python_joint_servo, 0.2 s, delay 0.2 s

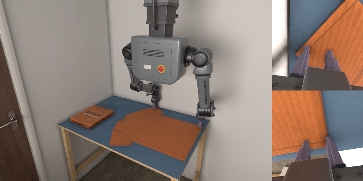R joints 2 9 -8 77 -37 -74 -46, 402 -218 23, 0 0 -100, 100 -1 0, 36. L joints 18 7 -2 55 -24 -71 -67, 504 278 23, 0 0 -100, -100 0 0, 36. Torso joints 636. Base. Camera -1041 -501 892, 78 51 -37, 54 -84 -1
right.servo_j([0.027, 0.159, -0.148, 1.348, -0.642, -1.299, -0.796])
right.gripper.move(0.036)
left.servo_j([0.317, 0.129, -0.031, 0.956, -0.425, -1.244, -1.177])
left.gripper.move(0.036)
torso.move(0.636)
base.move(0.000, 0.000, 0.000)

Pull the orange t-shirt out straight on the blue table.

right.servo_j([0.034, 0.166, -0.164, 1.327, -0.629, -1.280, -0.797])
left.servo_j([0.323, 0.130, -0.038, 0.939, -0.420, -1.231, -1.179])
